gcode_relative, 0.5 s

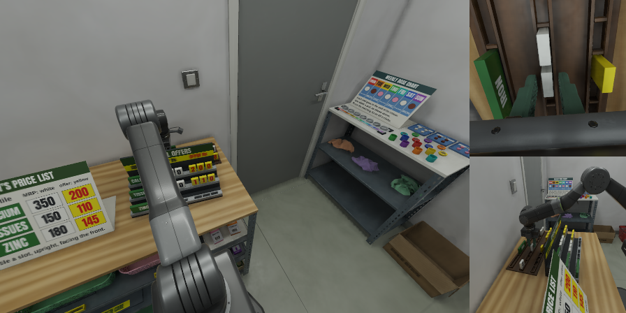R 770 -23 58, 0 0 -100, -99 12 0, 26. Base. Camera -90 -34 733, 68 -31 -66, -41 -91 0

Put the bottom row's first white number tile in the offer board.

G91 G1 X-0.3 Y-0.3 Z-1.5 A0.0 B0.0 C0.0 S0.0
